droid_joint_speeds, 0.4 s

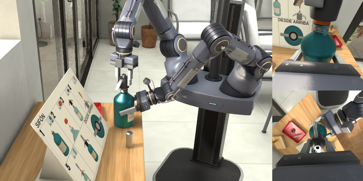R joints 17 19 19 101 -29 64 -164, 439 -271 211, 0 0 -100, 2 100 0, 45. L joints -33 73 10 99 -12 -42 -23, 442 -274 83, 47 -80 -37, -87 -50 0, 89. Torso joints 480. Base. Camera 1546 359 773, -80 -41 -43, -47 88 3

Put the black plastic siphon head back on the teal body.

[-0.02, 0.02, 0.00, -0.01, -0.01, 0.00, 0.02, 0.69, 0.00, 0.00, 0.00, 0.00, 0.00, 0.00, 0.00, 0.29, 0.000, 0.000, 0.000, 0.000]
